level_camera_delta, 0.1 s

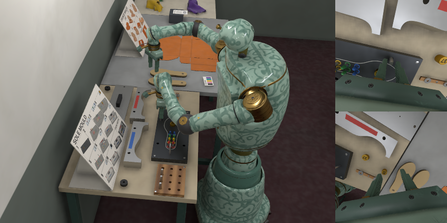R -40 1093 1821, 0 100 0, -59 0 81, 50. L 12 1198 1527, 0 100 0, 8 0 100, 22. Base. Camera 1262, 2 61 79, 100 -4 0

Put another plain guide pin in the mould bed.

R500500500 L500474483500500500500 B500500500
